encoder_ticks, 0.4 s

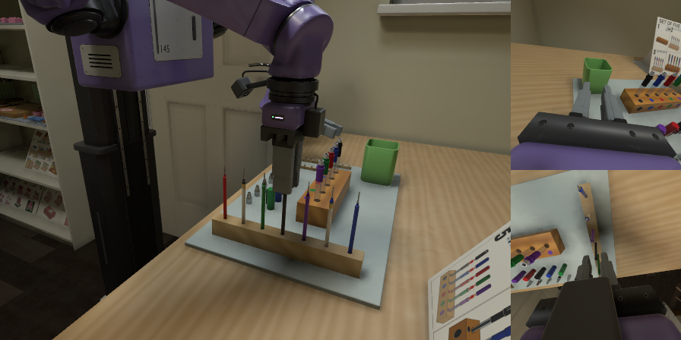R joints 115 53 51 104 -56 -82 70, 499 -267 134, 0 0 -100, -4 -100 0, 20. L joints 114 7 6 128 -52 106 134, 494 165 109, 93 -29 -21, -30 -95 0, 23. Torso joints 756. Base. Camera 630 -701 333, -36 86 -37, 92 39 2
3361,2651,2628,3232,1415,1115,2843,20,3346,2130,2120,3499,1454,3254,3570,23,756,0,0,2048

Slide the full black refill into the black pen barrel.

3344,2646,2621,3228,1395,1141,2837,20,3345,2130,2120,3499,1454,3255,3570,23,756,0,0,2048
